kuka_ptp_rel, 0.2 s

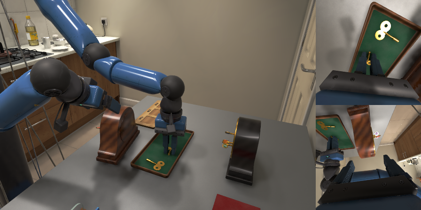R joints -7 19 105 55 -111 -64, 490 4 198, -10 76 -65, -99 -13 0, 86. L joints -9 43 45 0 -88 111, 662 121 19, 0 0 -100, -98 -20 0, 16. Torso joints 717. Base. Camera 892 -471 493, -38 82 -44, 91 42 0

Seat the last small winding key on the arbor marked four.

R: PTP_REL {A1 -0.01, A2 -0.11, A3 0.25, A4 0.02, A5 -0.04, A6 0.08}
L: PTP_REL {A1 0.15, A2 -0.53, A3 2.67, A4 0.51, A5 -2.21, A6 -1.95}
L: GRIP(16.0)
